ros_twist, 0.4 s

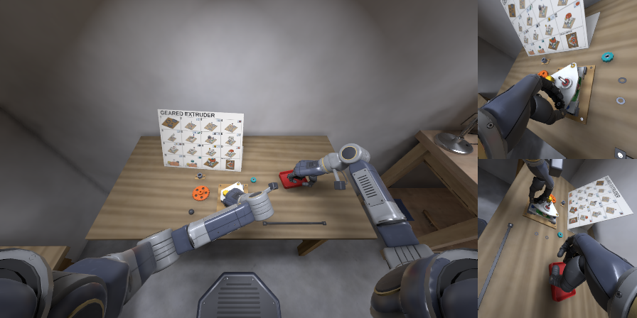R 481 -253 127, 0 0 -100, 34 94 0, 10, tips 17 29 107, 18 65 108, 6 43 74, -10 40 66, -21 39 60. L 413 2 69, 0 0 -100, -75 -66 0, 20, tips 15 -28 125, 24 -63 126, 7 -64 126, -10 -40 66, -21 -39 60. Base. Head 0 50. Camera 110 -2 733, 64 0 -77, 0 -100 0

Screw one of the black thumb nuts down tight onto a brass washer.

right_twist: {linear: {x: 0.000, y: 0.000, z: 0.000}, angular: {x: 0.00, y: 0.00, z: 0.00}}
right_gripper: {position: 0.010}
right_thumb: {thumb_x: 0.000, thumb_y: 0.000, thumb_z: 0.000}
right_index: {index_x: 0.000, index_y: 0.000, index_z: 0.000}
right_middle: {middle_x: 0.000, middle_y: 0.000, middle_z: 0.000}
right_ring: {ring_x: 0.000, ring_y: 0.000, ring_z: 0.000}
right_little: {little_x: 0.000, little_y: 0.000, little_z: 0.000}
left_twist: {linear: {x: -0.002, y: -0.002, z: 0.001}, angular: {x: -0.01, y: 0.00, z: -0.41}}
left_gripper: {position: 0.004}
left_thumb: {thumb_x: 0.001, thumb_y: -0.018, thumb_z: -0.004}
left_index: {index_x: -0.002, index_y: 0.005, index_z: -0.003}
left_middle: {middle_x: -0.001, middle_y: 0.005, middle_z: -0.003}
left_ring: {ring_x: 0.000, ring_y: 0.000, ring_z: 0.000}
left_little: {little_x: 0.000, little_y: 0.000, little_z: -0.003}
cmd_vel: {linear: {x: 0.000, y: 0.000}, angular: {z: 0.000}}
head: {pan: 0.00, tilt: 0.00}
